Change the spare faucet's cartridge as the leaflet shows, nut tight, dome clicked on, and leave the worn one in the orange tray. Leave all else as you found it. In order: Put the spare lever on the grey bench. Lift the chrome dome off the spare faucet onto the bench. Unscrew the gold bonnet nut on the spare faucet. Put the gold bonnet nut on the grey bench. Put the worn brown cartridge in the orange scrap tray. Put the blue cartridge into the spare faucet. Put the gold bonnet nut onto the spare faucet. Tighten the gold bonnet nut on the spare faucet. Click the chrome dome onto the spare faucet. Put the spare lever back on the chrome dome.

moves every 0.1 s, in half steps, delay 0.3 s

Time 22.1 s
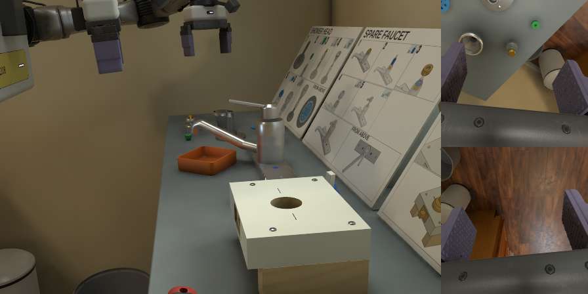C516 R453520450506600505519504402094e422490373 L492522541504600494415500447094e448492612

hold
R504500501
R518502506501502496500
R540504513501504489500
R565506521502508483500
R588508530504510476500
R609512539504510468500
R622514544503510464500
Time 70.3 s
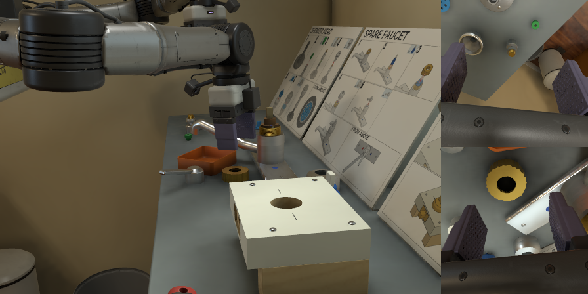C516 R507557462507600501554495584068e451508398 L492522541504600494415500447094e448492612

R526478522529590476500
R526478520535588477500
R526478520539588476500
R526478522542586477500
R526478522546584478500
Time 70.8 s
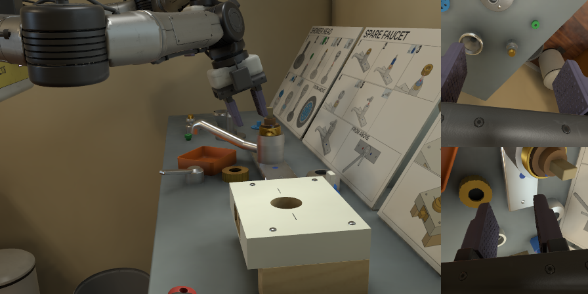C516 R515548468534594503594466503031e452509400 L492522541504600494415500447094e448492612

R526478520550582479500
R526476520554578478500e505520513
R526476522558574477500
R523486519555564480500
R516504515546550485500
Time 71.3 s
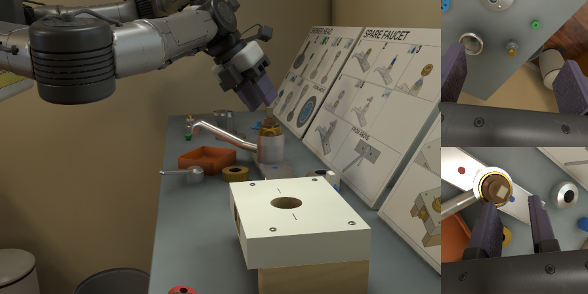C516 R521542473554584505561465429030e453513402 L492522541504600494415500447094e448492612

R511522510531532490500
R505536505516514496500
R502536500504504499500
R500526498
R500514500500500500470
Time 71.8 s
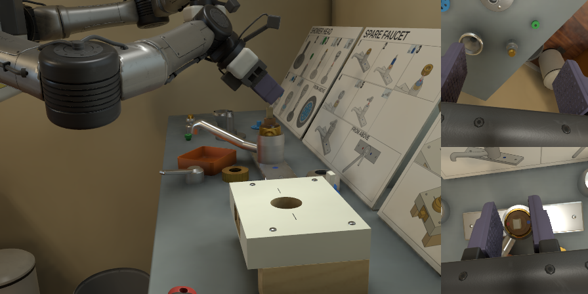C516 R527542478570571507510499401030e453523405 L492522541504600494415500447094e448492612

hold
hold
hold
hold
hold
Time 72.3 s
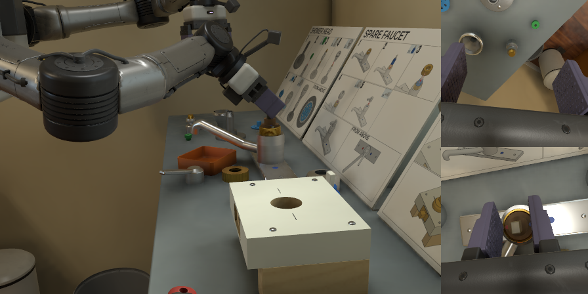C516 R527547478570571507509500400030e452525405 L492522541504600494415500447094e448492612

hold
hold
hold
hold
hold
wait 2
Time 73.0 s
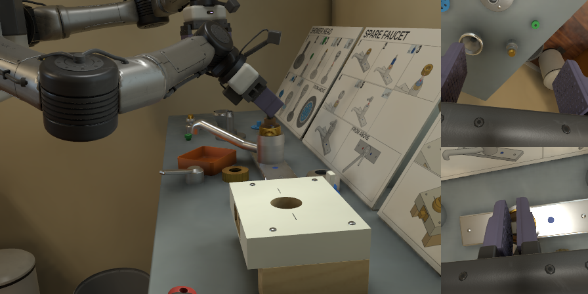C516 R527547478570571507509500400008e452525405 L492522541504600494415500447094e448492612

hold
R500484500
R500468500
R500454500
R498446500
R492448502500494498500
R482456502501486498500
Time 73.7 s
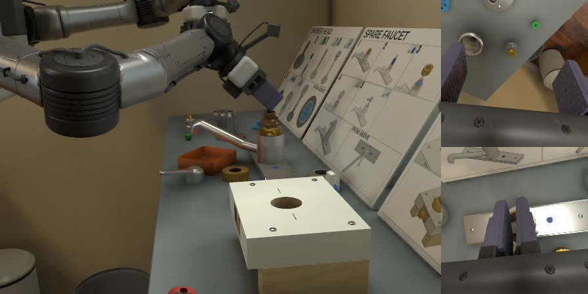C516 R527543478570571507509500400008e453524405 L492522541504600494415500447094e448492612

R466478504503474495500e482488467
R452496506504464493500e468496452
R444506508504460493500
R440506509504456493500
R440508509504456493500
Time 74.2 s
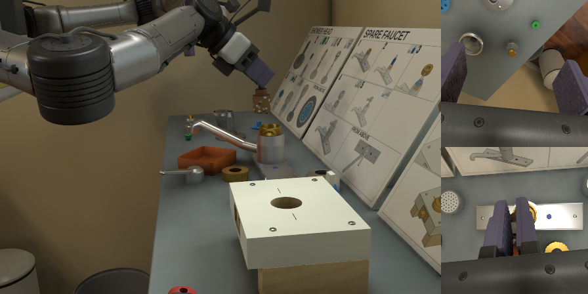C516 R521532479571568518523501403008e452519402 L492522541504600494415500447094e448492612

R440508509506456492500
R438508509506456492500
R438510507504456493500
R444526506504458493500
R452542506504464493500
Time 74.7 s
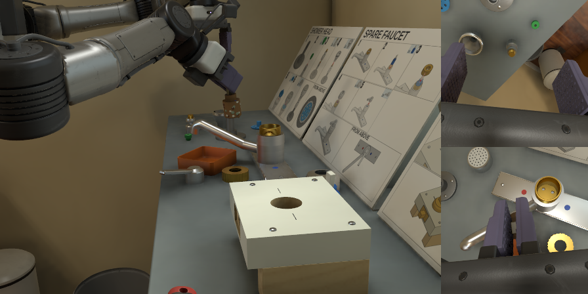C516 R503534481561561551563502423008e438520386 L492522541504600494415500447094e448492612

R468548504503478495500e478506485
R484544502501490498500
R496530501500496500500
R500520500
hold
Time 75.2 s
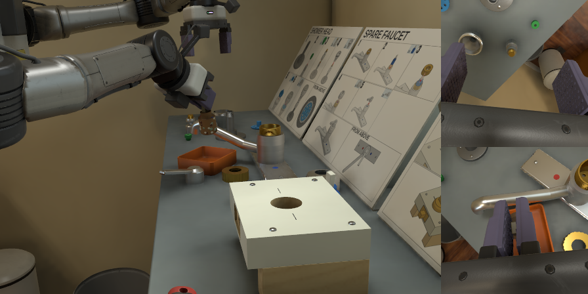C516 R492544483548556567582500442008e430522380 L492523541504600494415500447094e448492612

hold
hold
R500512500
R500526500
R500536500
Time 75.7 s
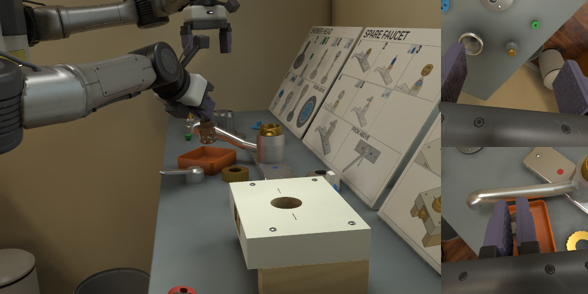C516 R492547483547557567582500443008e430522380 L492522541504600494415500447094e448492612

R500538500
R500534500
R500530500
R500522500
R500514500
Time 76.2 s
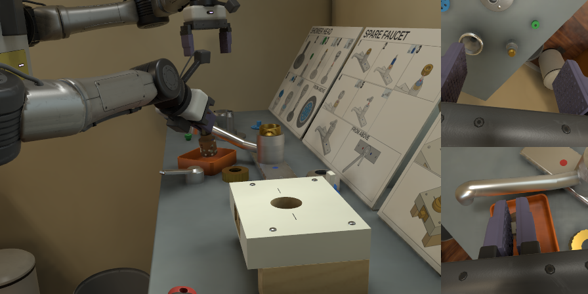C516 R492555483547557567582500443008e429527381 L492522541504600494415500447094e448492612

hold
hold
R500502500500500500522
hold
hold
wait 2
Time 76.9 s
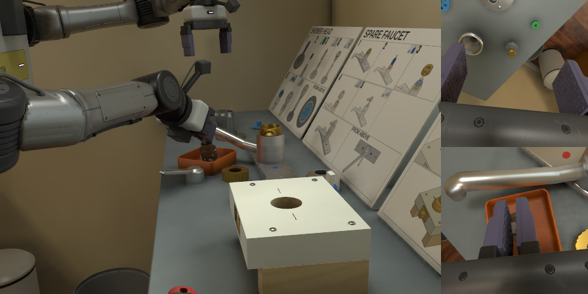C516 R492559483547557568582500443008e429528381 L492522541504600494415500447094e448492612

hold
R500496500
R500484500
R500468500
R503456495498500500500
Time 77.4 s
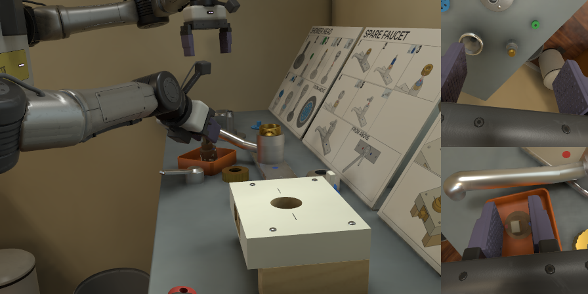C516 R492559483547557567582500443030e429528381 L492522541504600494415500447094e448492612

R509452487494498500503
R523456468485490499500
R538468445475484500500
R550488428469478499500
R556504420465474500500e510466500
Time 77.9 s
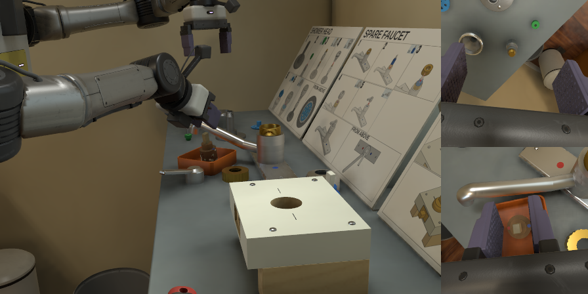C516 R493549481546559566583498444030e430521380 L492522541504600494415500447094e448492612

R558512418466470502500
R558512418466468502500
R557514416466468504500
R557514416468468504500
R557512416470468505500
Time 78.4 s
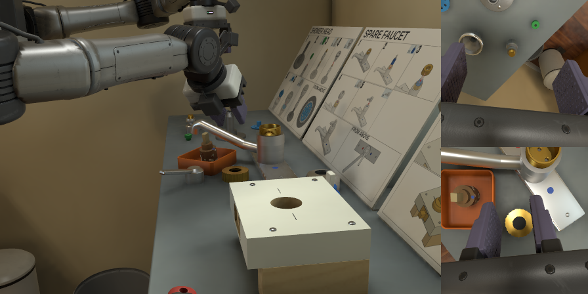C516 R506547462533576556592486464033e432514380 L492523541504600494415500447094e448492612

R559512415470466505500
R559512415471464507500
R559512415471464509500
R556512420473466509500
R550512428475470508500
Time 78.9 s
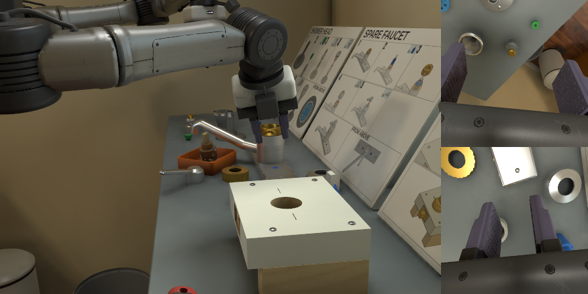C516 R524551437512592538599486503033e444511390 L492522541504600494415500447094e448492612

R539508443482476509500
R529506458487482507500
R520506472490488502500
R510504483492492502500
R504502493
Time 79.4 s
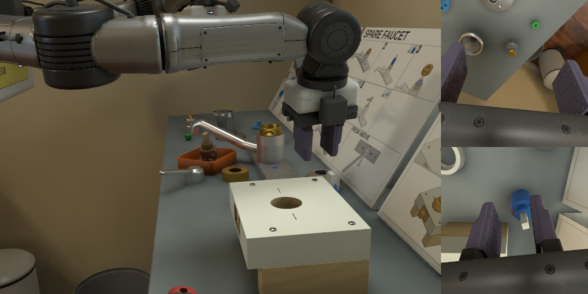C516 R536553418495598521595498532033e458507409 L492522541504600494415500447094e448492612

hold
hold
hold
R502516493500498500500
R505532488
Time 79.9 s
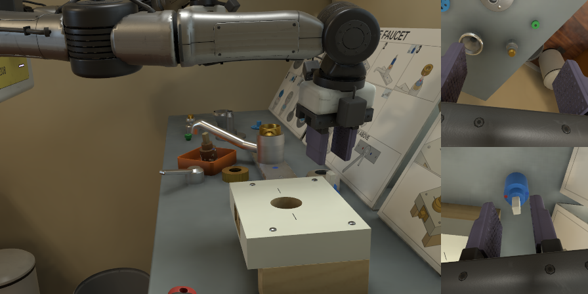C516 R539554415493598517593500537033e460506414 L492522541504600494415500447094e448492612

R503540495500498500500
R502538500
R500528500
R499518502
R500508500
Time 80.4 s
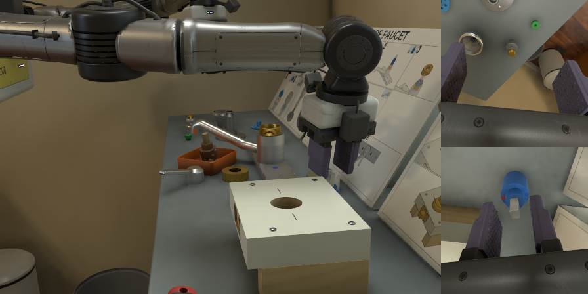C516 R539560413493598517593500538033e462510419 L492522541504600494415500447094e448492612

R500502500
hold
R500500500500498500467
hold
hold
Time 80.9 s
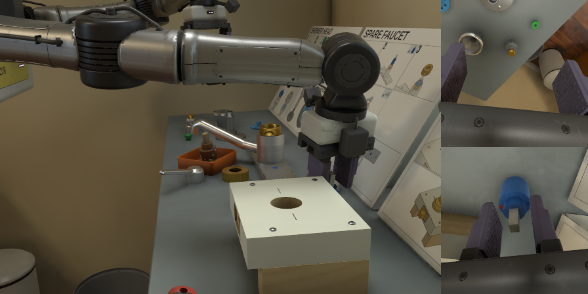C516 R539564414493598517592500538033e462511418 L492522541504600494415500447094e448492612

hold
hold
hold
hold
hold
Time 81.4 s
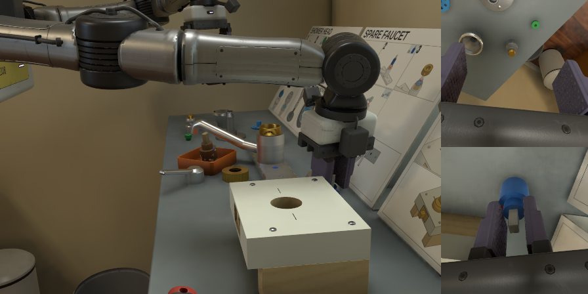C516 R539564414493598517592500539017e462511419 L492522541504600494415500447094e448492612

hold
hold
R500484502500502500500
R500466506498508500500
R493456531495526503500
R485456557493546506500
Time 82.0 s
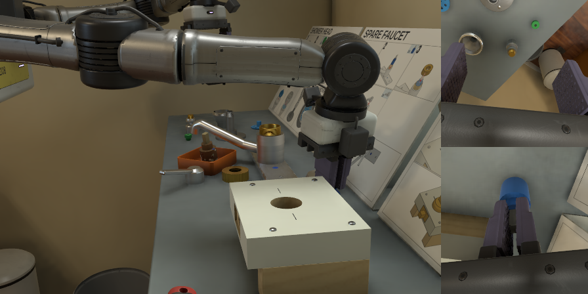C516 R539564414492598517592500539008e462511419 L492522541504600494415500447094e448492612

R480460577491564506500
R477464590491574506500
R477466596491578506500
R477466596491582506500
R477466598491582506500e510480516
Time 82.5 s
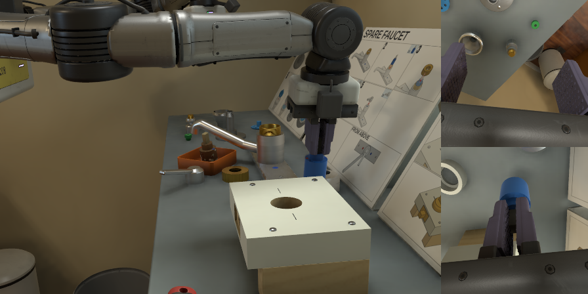C516 R535551430495599512600506493008e457507408 L492522541504600494415500447094e448492612

R476464601491584504500e516476525
R477464598490584502500e515476527
R475468597492582502500
R476466593492580502500
R479468588494576500500
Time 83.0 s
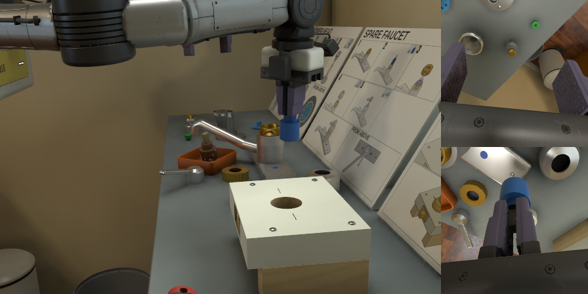C516 R529543454498600506571506430008e459502410 L492522541504600494415500447094e448492612

R484490570496558499500
R490514544498538499500
R495524520498520500500
R497518505
R502510500
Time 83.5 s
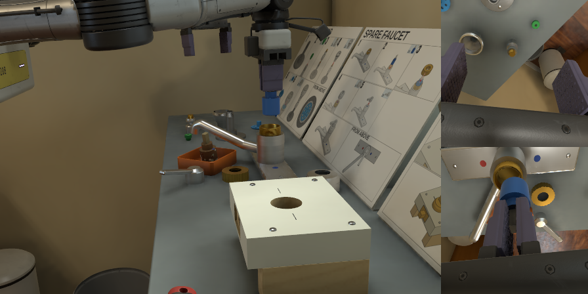C516 R523538477500600501512500401008e464499421 L492522541504600494415500447094e448492612

hold
R500500500
hold
hold
R500502500
R500508500
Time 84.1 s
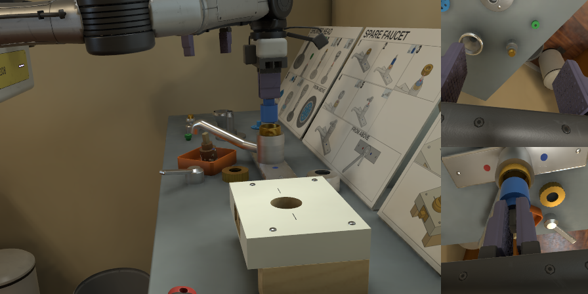C516 R523541478500600500509500400008e464500422 L492522541504600494415500447094e448492612

R500510500
R500510500
R500510500
R500510500
R500510500
R500510500
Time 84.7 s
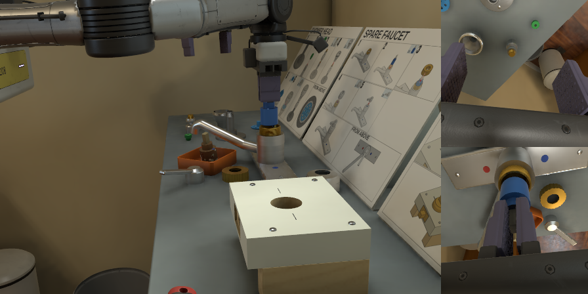C516 R523543478500600500509500400008e464501422 L492522541504600494415500447094e448492612

R500512500
R500512500
R500510500
R500510500
R500510500
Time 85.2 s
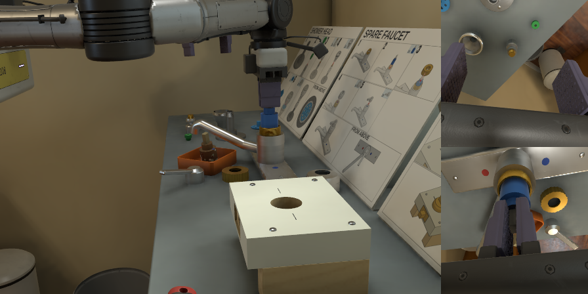C516 R523546478500600500509500400008e464503422 L492522541504600494415500447094e448492612

R500510500
R500510500
R500510500
R500510500
R500510500
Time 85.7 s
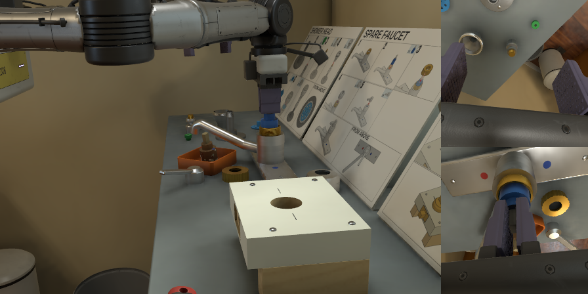C516 R523549478500600500509500400008e464504422 L492522541504600494415500447094e448492612

hold
R500502500
hold
hold
R500502500500500500524
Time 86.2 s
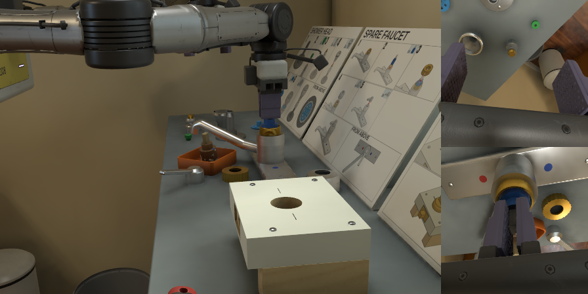C516 R523551478500600500509500400008e464505422 L492522541504600494415500447094e448492612

hold
hold
hold
hold
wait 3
R500494500
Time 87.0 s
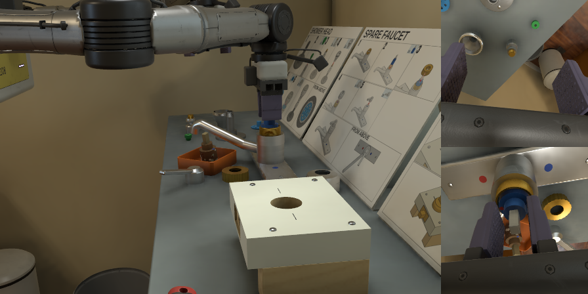C516 R523551478500600500509500400032e464505422 L492522541504600494415500447094e448492612

R500478500
R498464499500496500536
R497454495500486500500
R492460492500468500500
R485482489500442500500
R480500484500422500500
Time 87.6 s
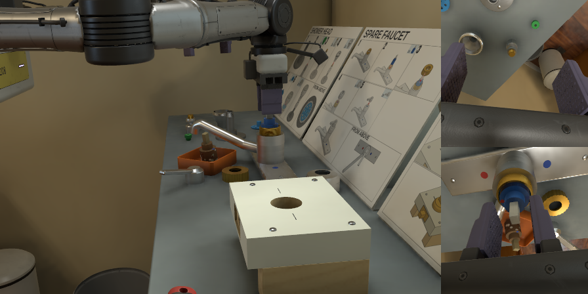C516 R523545477500600500512500401032e463502421 L492522541504600494415500447094e448492612

R477508481500412500500
R476508479500408500500
R476508479500408500500
R477508481500408500500
R477510481500408500500
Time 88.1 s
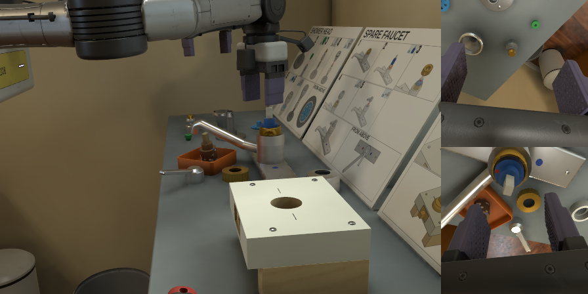C516 R518543473500600500570500428068e461502414 L492522541504600494415500447094e448492612

R474510480500408500500
R474508480499408502500
R476508479499408502500
R477508481500408500500e483494471
R477512481500408500500e483496473
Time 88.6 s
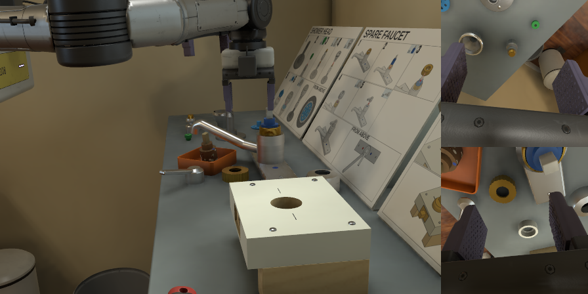C516 R512545468501600500600500499068e457503407 L492522541504600494415500447094e448492612

R476520479500406500500
R479540481500412500500
R482564486500430500500
R487576491500452500500
R492566494500474500500
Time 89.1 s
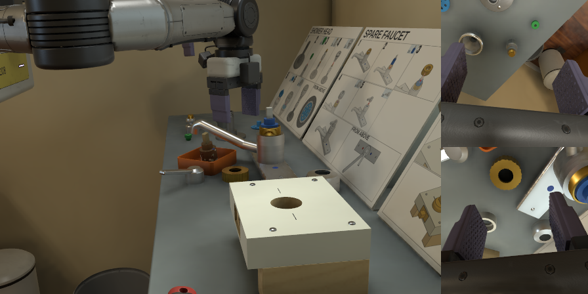C516 R505549462500600500558500581068e452504399 L492522541504600494415500447094e448492612

R497546497500490500500
R500528500
R502516501500500500500
hold
hold
